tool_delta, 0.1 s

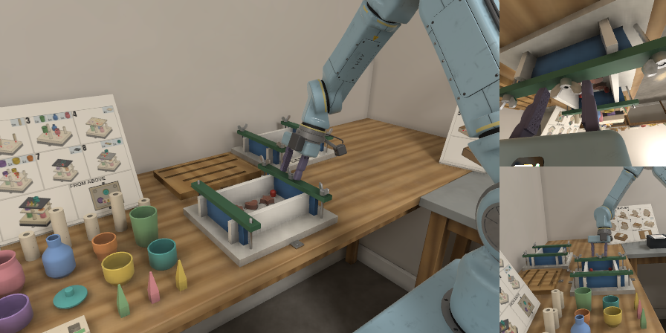R 112 351 783, -30 94 -15, 46 0 -89, 49. Camera 1251, 0 39 92, 100 1 0

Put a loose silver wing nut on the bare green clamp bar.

R500500499500500500482
